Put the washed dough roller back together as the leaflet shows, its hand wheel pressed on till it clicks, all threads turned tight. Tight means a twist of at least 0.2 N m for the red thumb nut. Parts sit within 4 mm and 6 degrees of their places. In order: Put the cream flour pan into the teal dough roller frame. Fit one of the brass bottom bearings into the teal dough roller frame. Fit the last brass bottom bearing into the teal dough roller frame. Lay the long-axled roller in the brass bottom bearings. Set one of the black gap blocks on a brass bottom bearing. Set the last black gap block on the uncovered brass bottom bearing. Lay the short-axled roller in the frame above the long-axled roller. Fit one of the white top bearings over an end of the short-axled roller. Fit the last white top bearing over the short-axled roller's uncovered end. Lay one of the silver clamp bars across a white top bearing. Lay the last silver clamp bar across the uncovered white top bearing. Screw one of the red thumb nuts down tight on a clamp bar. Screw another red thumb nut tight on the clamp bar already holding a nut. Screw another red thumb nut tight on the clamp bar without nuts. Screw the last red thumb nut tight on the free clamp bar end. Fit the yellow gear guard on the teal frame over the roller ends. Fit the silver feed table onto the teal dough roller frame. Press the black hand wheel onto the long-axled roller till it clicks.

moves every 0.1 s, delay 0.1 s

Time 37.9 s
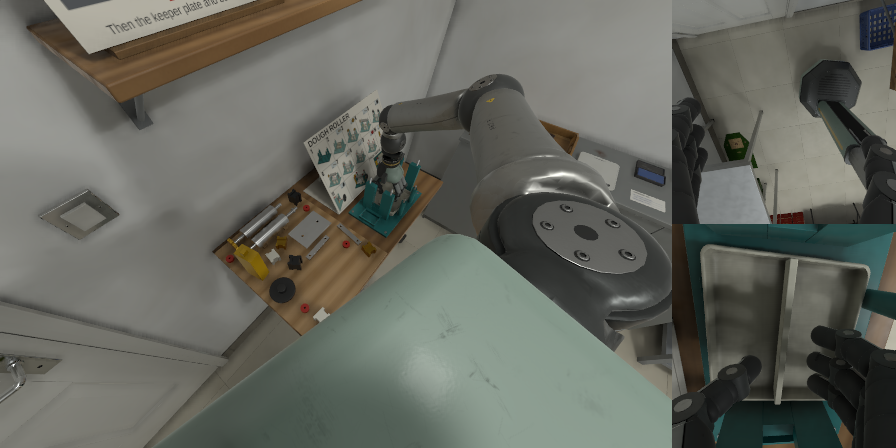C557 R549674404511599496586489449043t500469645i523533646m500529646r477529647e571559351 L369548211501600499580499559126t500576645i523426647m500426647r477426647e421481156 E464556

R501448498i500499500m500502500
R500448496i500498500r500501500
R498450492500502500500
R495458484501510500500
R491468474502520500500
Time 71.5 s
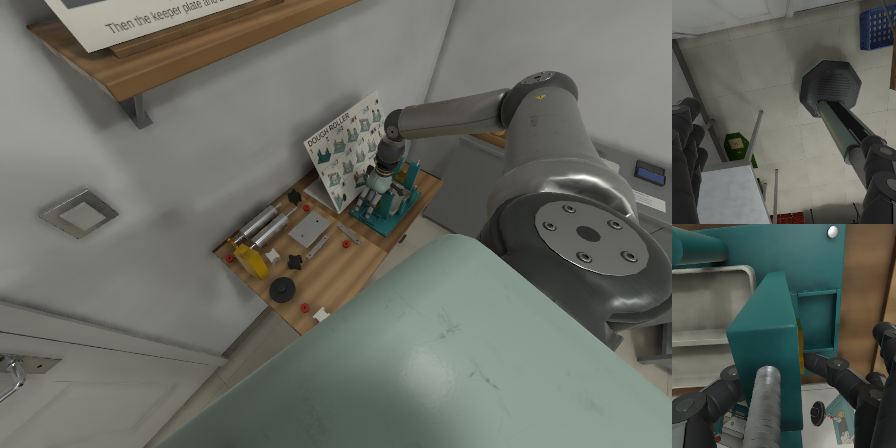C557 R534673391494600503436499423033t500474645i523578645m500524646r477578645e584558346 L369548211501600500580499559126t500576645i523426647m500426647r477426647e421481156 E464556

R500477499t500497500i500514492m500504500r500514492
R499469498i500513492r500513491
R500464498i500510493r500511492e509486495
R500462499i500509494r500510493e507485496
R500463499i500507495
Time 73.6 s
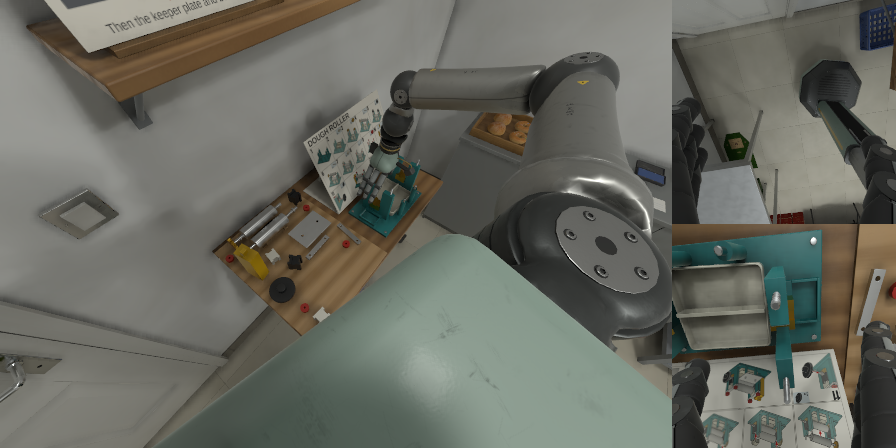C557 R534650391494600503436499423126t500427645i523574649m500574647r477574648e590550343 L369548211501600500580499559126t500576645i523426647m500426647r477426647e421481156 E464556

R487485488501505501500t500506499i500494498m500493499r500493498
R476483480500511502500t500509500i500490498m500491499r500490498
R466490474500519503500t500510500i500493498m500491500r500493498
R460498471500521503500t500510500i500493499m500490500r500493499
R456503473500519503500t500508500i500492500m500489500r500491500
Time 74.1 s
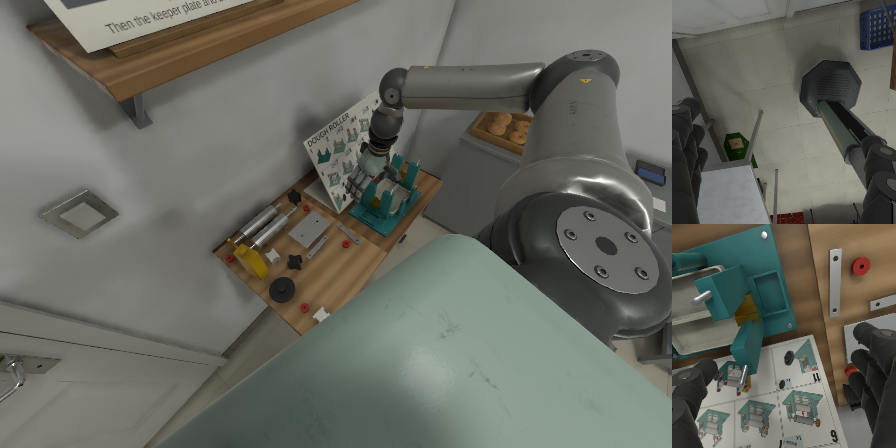C556 R520646380492599506419497442106t500437645i523562647m500561647r477562647e588550345 L369548211501600500580499559126t500576645i523426647m500426647r477426647e421481157 E464556

R456508477500520504500t500507500i500490500m500489500r500490500e475501515
R455512481499524505500t500506500i500489500m500489500r500489500
R455514485499526506500t500506500i500489500m500489500r500489500
R455516488499524505500t500507500i500489500m500488500r500489500
R455517489499522505500t500508500i500489500m500488500r500489500
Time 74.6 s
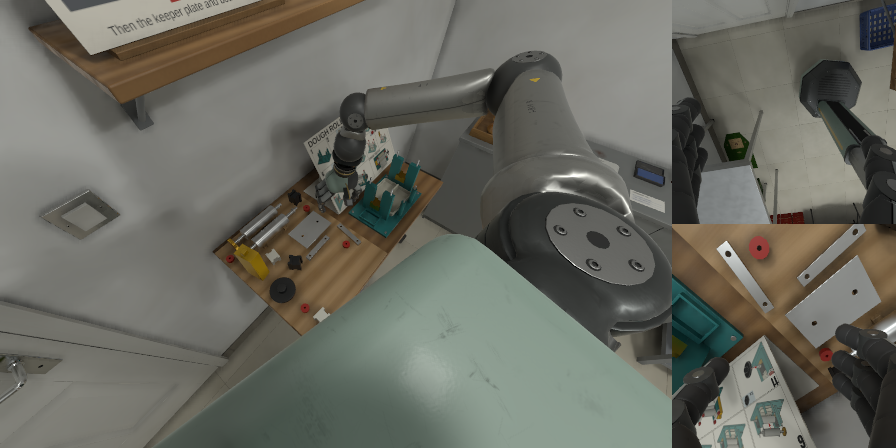C557 R495653371487599510402489482081t500446645i523547647m500544647r477546647e572554352 L369549211501600500580499559126t500576645i523426647m500426647r477426647e421481156 E464556

R455517490499521505500t500509500i500489500m500495500r500488500
R455517490499521505500t500509500i500495500m500495500r500495500e459512508
R454517489499521506500t500509500i500495500m500496500r500495500
R455516490499521506500t500509500
R455517490499521506500t500505500i500499500m500499500r500499500
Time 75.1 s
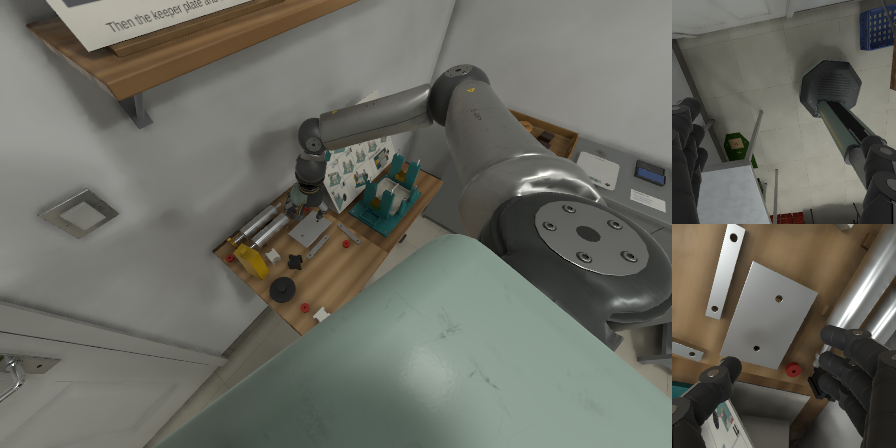C557 R472662366483598513403481518062t500456646i523537647m500536647r477536647e554560355 L369548211501600500580499559126t500576645i523426647m500426647r477426647e421481156 E464556

R454517490499523506500t500505499i500495499m500496499r500495499
R455517490498525507500t500501500i500498500m500499500r500499500
R459518491498522507500t500504500i500499500
R464520492498515505500t500508499i500497500m500497500r500498500e465518490
R475515494499507503500t500515497i500493499m500493499r500493499e474511492
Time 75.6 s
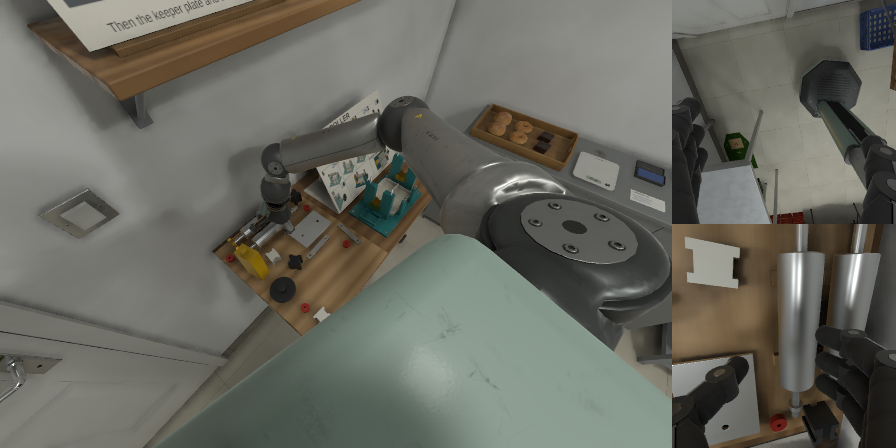C557 R445674360479596517423473558053t500463645i523534647m500534646r477534647e530574352 L369548211501600500580499559126t500576645i523426647m500426647r477426647e422481156 E464556

R489506497t500501500i500501500m500501500r500501500
hold
hold
hold
R501499500
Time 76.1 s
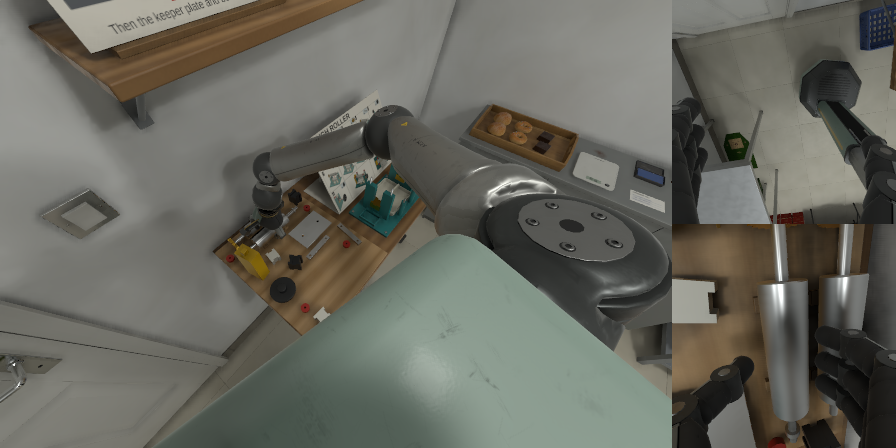C557 R442675360478596517424472559052t500465645i523534647m500534646r477534647e527575351 L369548211501600500580499559126t500576645i523426647m500426647r477426647e421481156 E464556

R500499500500501500500
R501499500
hold
R502500500
hold
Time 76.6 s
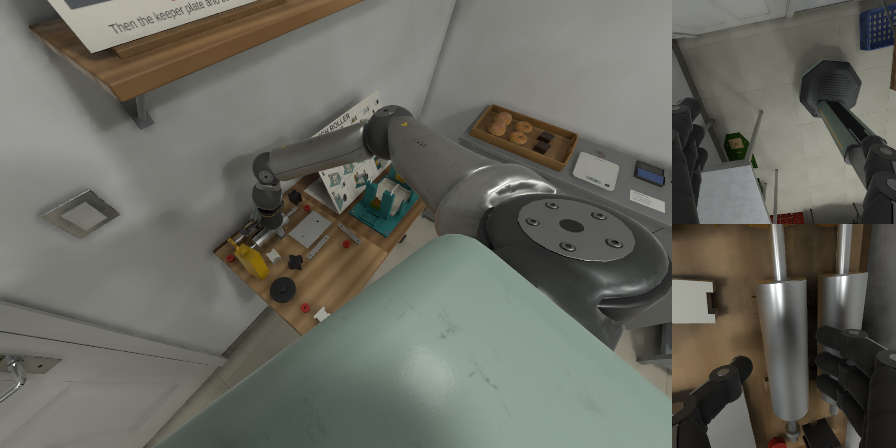C557 R442675360478596518425472560052t500464645i523534647m500534646r477534647e527575351 L369548211501600500580499559126t500576645i523426647m500426647r477426647e422481156 E464556

hold
R500505501501499501500t500501500i500498500m500498500r500498500
R499511502502499503500t500504499
R499513503t500501500m500499500
R499513503t500501500m500499500
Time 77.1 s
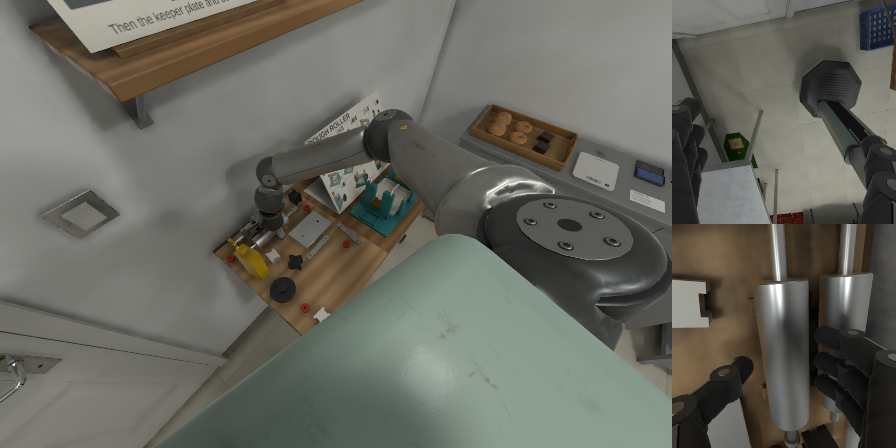C557 R441680361476595519425469559049t500466645i523533647m500533646r477533647e527577350 L369548211501600500580499559126t500576645i523426647m500426647r477426647e421481156 E464556

R498511502
R499508501
R500504500
R501501500
hold
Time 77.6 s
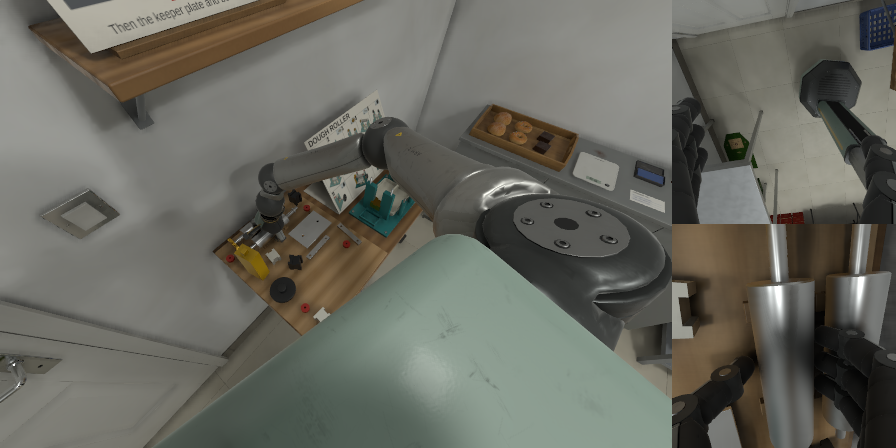C557 R441684362476595519425469559049t500466645i523533647m500532646r477532647e526580349 L369548211501600500580499559126t500576645i523426647m500426647r477426647e421481156 E464556

hold
Rt500502500i500498500m500498500r500498500
Rt500505500i500495500m500495500r500495500
Ri500495500r500495500
Rt500505500i500495500m500495500r500495500
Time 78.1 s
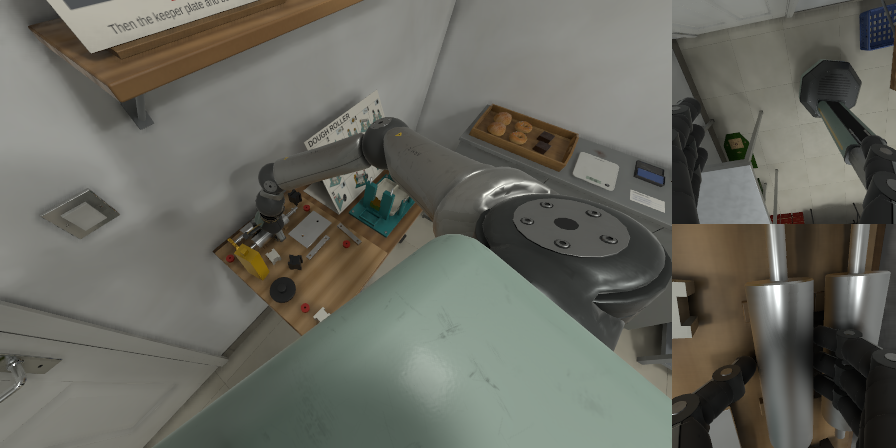C557 R440684362475595519425469559043t500469645i523530647m500529647r477529647e526580349 L369548211501600500580499559126t500576645i523426647m500426647r477426647e421481156 E464556

Rt500505500i500500499m500501500r500501500
Rt500506498i500497499m500497499r500497499
Rt500520493i500489497m500489497r500489497
Rt500532486i500480495m500481495r500480494
Rt500535484i500478494m500479494r500478494
Rt500535484i500478494m500479494r500478494
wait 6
R502496499
R502481499
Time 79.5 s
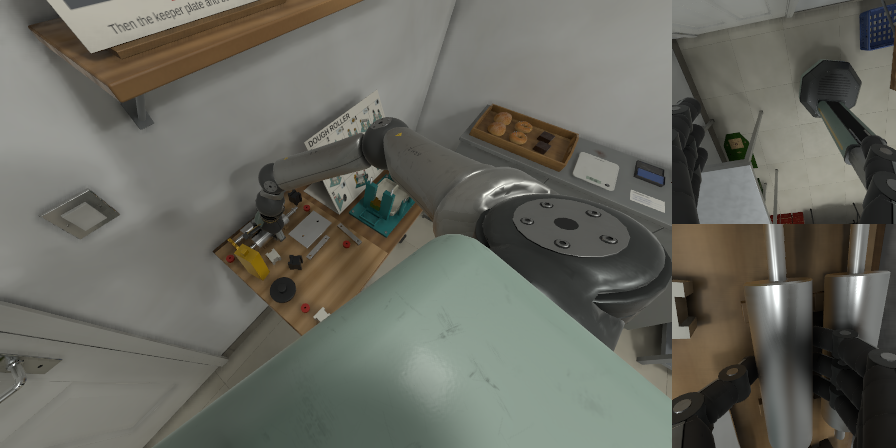C557 R440684362475595519425469559037t500473644i523528646m500527646r477527646e526580349 L369548211501600500580499559126t500576645i523426647m500426647r477426647e422481156 E464556

R502462499e504479508
R499447500e504473509
R501441499e505473508
R504441500e508471508
R509444502e510472507
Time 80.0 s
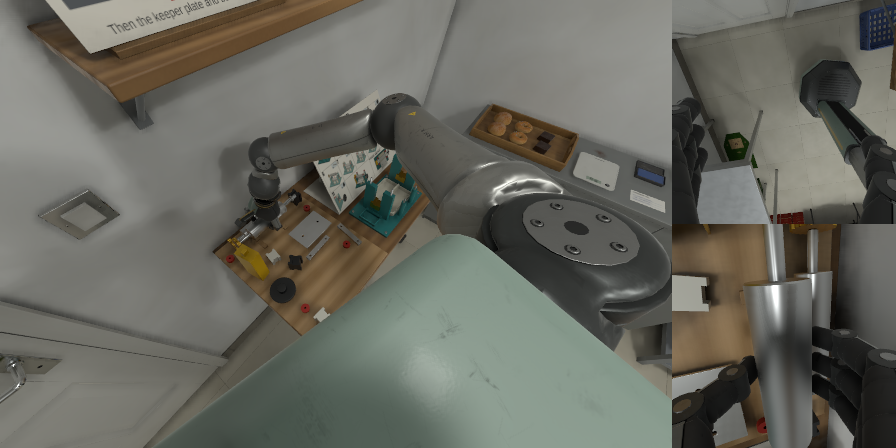C557 R441662361476595519425469559037t500473644i523527646m500527646r477527647e529570352 L369548211501600500580499559126t500576645i523426647m500426647r477426647e422481156 E464556

R522454504499500499500e518476506
R536462506498500498500e530479506
R546475508498501497500e535485504
R551485509498501497500e538492501
R551490509497500497500e541493499
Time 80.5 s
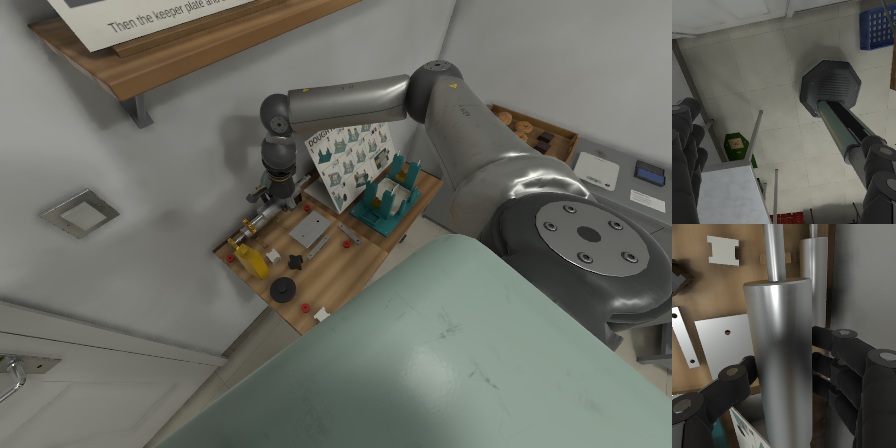C557 R458644365479596517425473560037t500473644i523527646m500527646r477527647e543558356 L369548211501600500580499559126t500576645i523426647m500426647r477426647e422481156 E464556

R552491508497500497500e540492497
R551491508498500497500e541494494
R550491508498500497500e539494492 Le497498502
R551492508497500497500e537492491
R552493507497500496500e536494489
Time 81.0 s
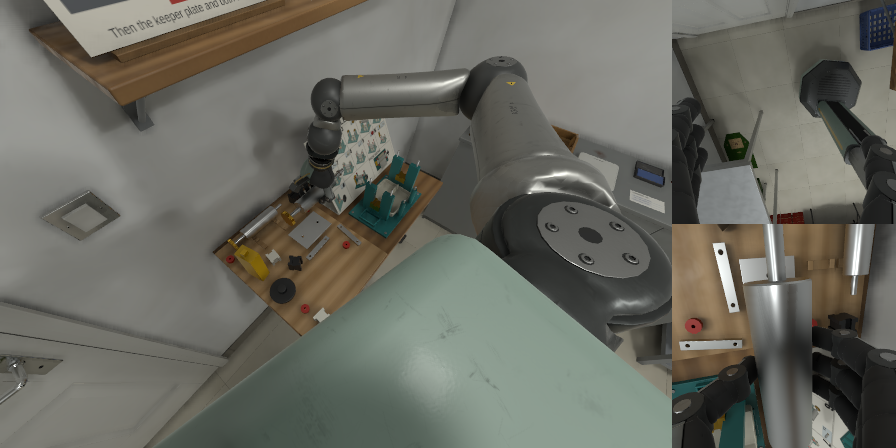C557 R489641370485598511423481561037t500473644i523527646m500527646r477527647e571554352 L369548211501600500580499559126t500576645i523426647m500426647r477426647e421481156 E464556

R550490509498500497500e533495488
R550492511498500497500e531496487
R549493515497500497500e528496487
R547493519497500497500e522497489
R545495524498500496500e516496491
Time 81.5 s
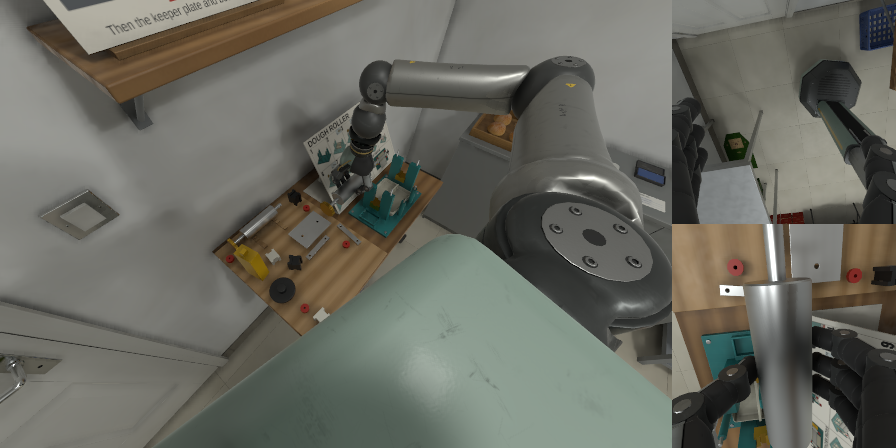C557 R513638377490599507422488562037t500473644i523527647m500527646r477527647e585553346 L369548211501600500580499559126t500576645i523426647m500426647r477426647e421481156 E464556

R542496528498501496500
R541496530498501497500
R540497531498500497500
R539499530498500496500e496493503
R537503529498500496500e490490506
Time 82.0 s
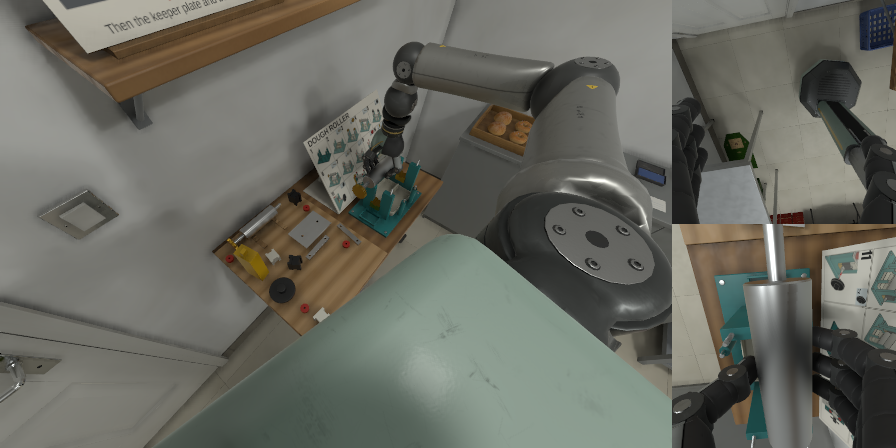C557 R536639394496600502422496562037t500473644i523527647m500527646r477527647e591552342 L369548211501600499580499559126t500576645i523426647m500426647r477426647e421481156 E464556

R532515525499500497500e489496507
R526529520
R514538511500500499500
R506543503
R501538499
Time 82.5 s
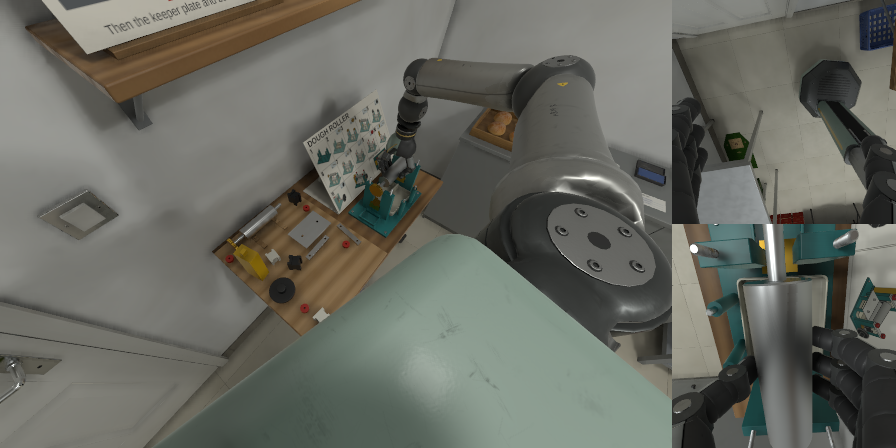C557 R550657405500600499422500562037t500473644i523527647m500527646r477527647e584555346 L369548211501600499580499559126t500576645i523426647m500426647r477426647e421481155 E464556

R499529497
R498513497
hold
R500495498
hold
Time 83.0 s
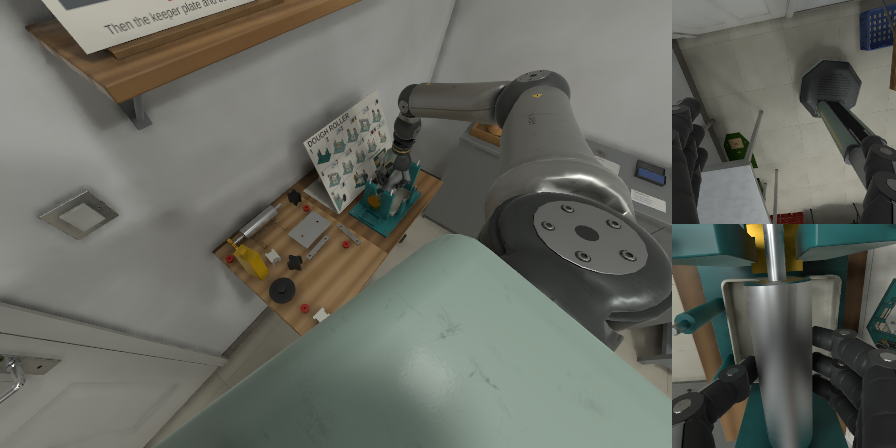C557 R550666405500600500422500562037t500473644i523527647m500527646r477527647e582558347 L369548211501600499580499559126t500576645i523426647m500426647r477426647e421481155 E464556

hold
hold
R499496497
R498495496
hold
hold
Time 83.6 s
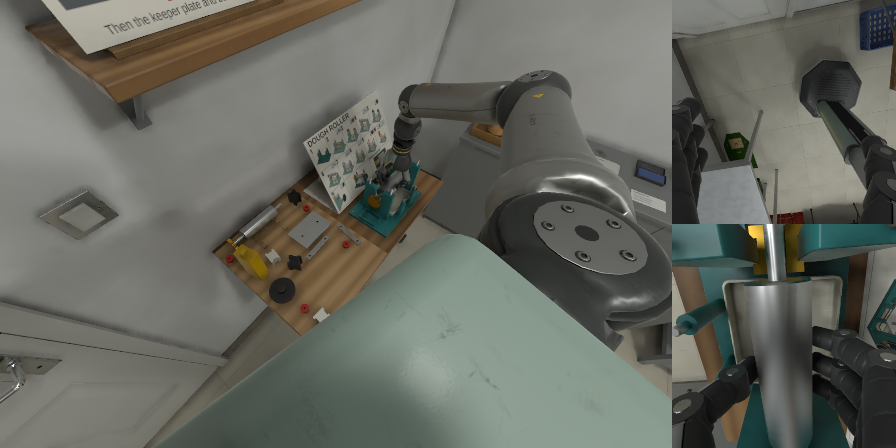C557 R550666405500600500422500562037t500473644i523527647m500527646r477527647e582558347 L369548211501600499580499559126t500576645i523426647m500426647r477426647e421481155 E464556

hold
hold
R500499499
R500502499501500500500
R499501498
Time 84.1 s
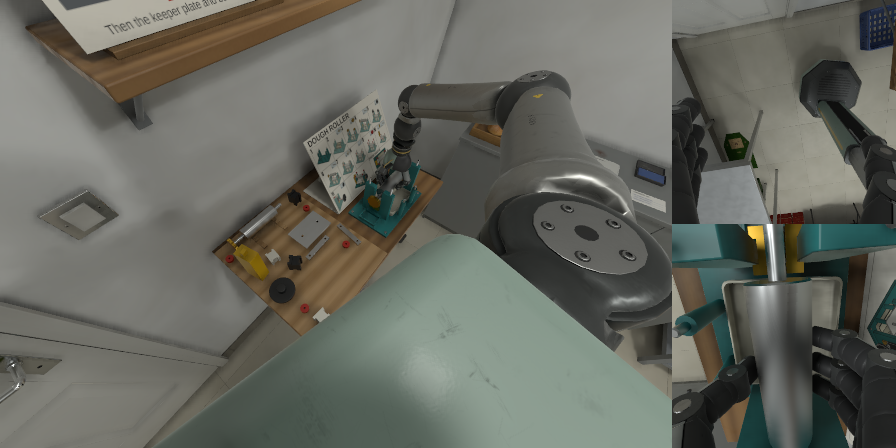C557 R550667405500600500422500562037t500473644i523527647m500527646r477527647e582558347 L369548211501600499580499559126t500576645i523426647m500426647r477426647e421481156 E464556

R499499498
R499499499
R500500498
R500499498
hold
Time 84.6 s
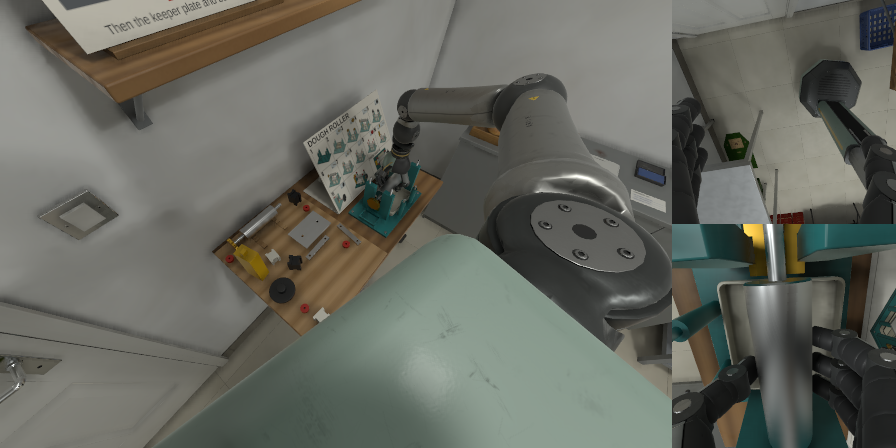C557 R550669405500600501422500562037t500473644i523527647m500527646r477527647e581560347 L369548211501600499580499559126t500576645i523426647m500426647r477426647e421481156 E464556

hold
hold
R500500498
R500505498
R499506498
R498504499
